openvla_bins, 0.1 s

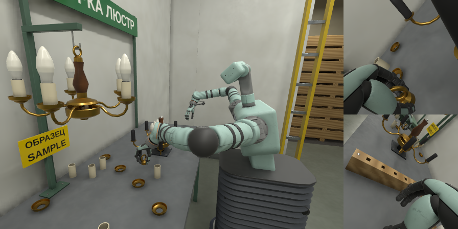R 154 32 1468, -2 97 24, -71 16 -69, 46, tips 13 10 105, 20 68 105, 5 68 106. L -138 232 852, -3 97 24, 92 12 -37, 19, tips 13 -23 104, 20 -54 106, 5 -55 105. Base. Camera 498, 2 -97 -24

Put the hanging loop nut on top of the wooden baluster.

128 128 128 128 128 128 146 128 128 128 128 128 128 128 128 128 136 112 126 128 118 126 12 128 128 128 128 128 128 128 128 128 128 128 128
